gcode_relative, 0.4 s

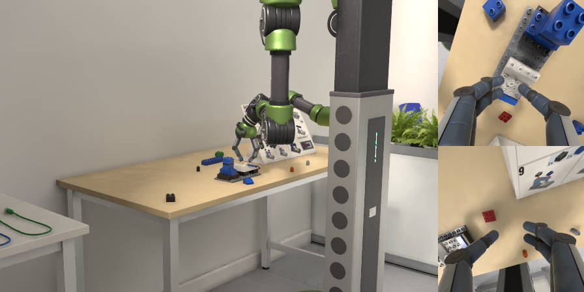R 422 -161 882, 0 0 -100, -25 -97 0, 40, tips 0 -29 145, 12 28 147, -12 28 147. L 387 31 856, 0 0 -100, 90 43 0, 23, tips 0 20 145, 12 -20 147, -12 -19 146. Base. Camera -1076 1775 1310, 67 -72 -17, -73 -68 0

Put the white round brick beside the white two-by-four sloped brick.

T1 G91 G1 X0.0 Y0.0 Z0.0 A0.0 B0.0 C0.0 S40.4
T2 G91 G1 X0.4 Y-0.1 Z-0.3 A0.0 B0.0 C0.0 S7.7
T2 M100 (thumb) 0.0 -6.4 0.0
T2 M100 (index) 0.0 7.1 0.0
T2 M100 (middle) 0.0 4.9 0.0
